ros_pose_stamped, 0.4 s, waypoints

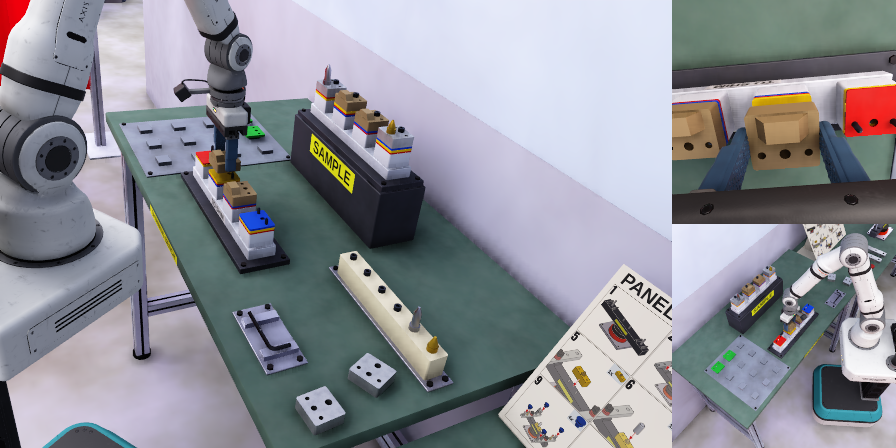R 452 -47 111, 0 0 -100, 55 84 0, 55. Base. Camera -458 -724 691, 77 35 -53, 48 -87 13
pose: {position: {x: 0.4521, y: -0.0466, z: 0.1106}, orientation: {x: 0.285, y: 0.959, z: 0.000, w: 0.000}}
gripper: {position: 0.0553}
base: {forward: 0.0000, left: 0.0000, turn_left: 0.000}

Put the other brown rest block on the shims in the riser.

pose: {position: {x: 0.4520, y: -0.0473, z: 0.0944}, orientation: {x: 0.285, y: 0.959, z: 0.000, w: 0.000}}
gripper: {position: 0.0455}
base: {forward: -0.0001, left: 0.0000, turn_left: -0.001}
